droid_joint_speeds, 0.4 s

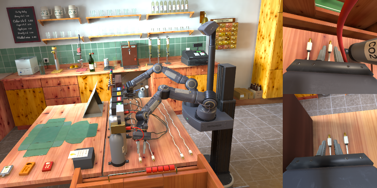R joints 13 58 -3 57 -59 64 104, 616 -476 57, 0 -57 -82, -100 0 0, 25. L joints -18 86 -91 70 53 45 54, 605 475 55, 14 57 -81, 98 1 18, 25. Torso joints 496. Base. Camera 684 1579 823, -8 -94 -33, -99 11 -5

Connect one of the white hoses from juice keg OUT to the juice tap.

[0.04, 0.07, -0.01, -0.05, 0.00, -0.04, -0.01, 0.77, 0.13, 0.05, -0.01, -0.20, -0.07, 0.12, 0.06, 0.77, 0.000, 0.000, 0.000, 0.000]
